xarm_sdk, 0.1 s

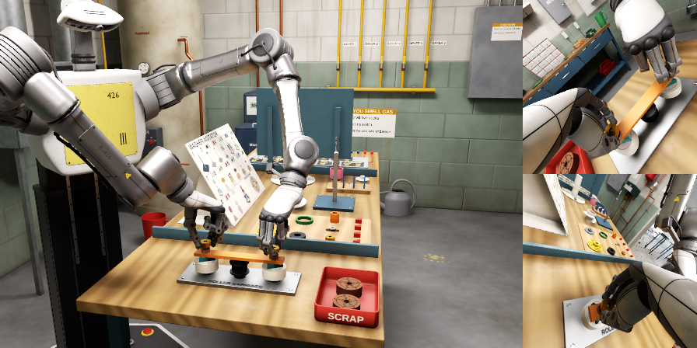R 524 54 875, 0 0 -100, 18 98 0, 18, tips 16 32 134, 27 66 135, 6 67 135, -11 46 60. L 667 148 874, 1 0 -100, -27 96 -1, 18, tips 16 -34 133, 26 -69 135, 6 -67 135, -11 -47 60. Base. Camera 1366 -557 1324, -70 67 -26, 69 72 -1
right.set_servo_cartesian([524.2, 54.4, 874.8, -179.9, -0.2, 169.5])
right.set_gripper_position(146)
right.move_thumb(15.6, 32.4, 134.2)
right.move_index(26.5, 66.0, 135.0)
right.move_middle(6.2, 66.8, 134.9)
right.move_ring(-10.7, 46.2, 60.5)
left.set_servo_cartesian([667.1, 147.8, 874.5, -179.7, 0.4, -164.6])
left.set_gripper_position(146)
left.move_thumb(15.9, -33.8, 133.4)
left.move_index(26.2, -68.7, 135.1)
left.move_middle(6.0, -67.0, 134.7)
left.move_ring(-10.7, -47.0, 60.0)
base.move(0.0, 0.0, 0.0)

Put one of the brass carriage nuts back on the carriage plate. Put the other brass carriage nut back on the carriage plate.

right.set_servo_cartesian([523.2, 55.9, 874.0, -179.9, -0.2, 147.0])
right.set_gripper_position(26)
right.move_thumb(14.6, 56.4, 126.2)
right.move_index(23.5, 54.0, 131.0)
right.move_middle(6.1, 57.5, 130.9)
right.move_ring(-10.7, 45.5, 60.9)
left.set_servo_cartesian([667.3, 147.2, 874.4, -179.6, 0.3, -187.6])
left.set_gripper_position(22)
left.move_thumb(15.9, -56.9, 125.3)
left.move_index(24.3, -56.5, 131.2)
left.move_middle(6.1, -58.2, 131.0)
left.move_ring(-10.7, -46.4, 60.2)
